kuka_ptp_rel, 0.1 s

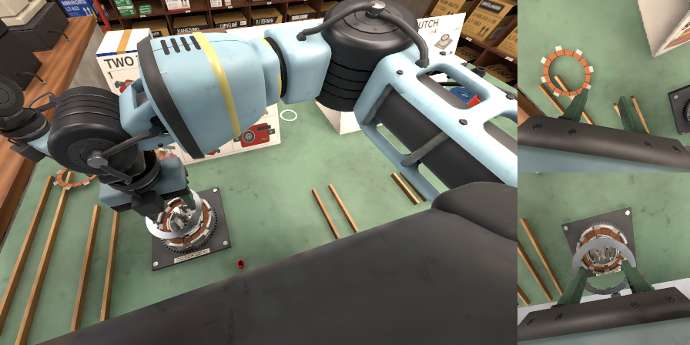R joints 128 -2 -95 95 -83 84 -83, 396 99 126, 0 0 -100, -1 -100 0, 64. L joints 126 45 -102 79 95 -83 -7, 599 327 90, -1 1 -100, -65 -76 0, 54. Torso joints 342. Base. Camera 203 -21 480, 53 -17 -83, -30 -95 0

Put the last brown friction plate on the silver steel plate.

R: PTP_REL {A1 -0.08, A2 -0.05, A3 -0.07, A4 -0.09, A5 -0.06, A6 -0.05, A7 -0.04}
R: GRIP(67.3)
L: PTP_REL {A1 -1.23, A2 -1.81, A3 -0.14, A4 -6.68, A5 0.48, A6 0.45, A7 -7.83}
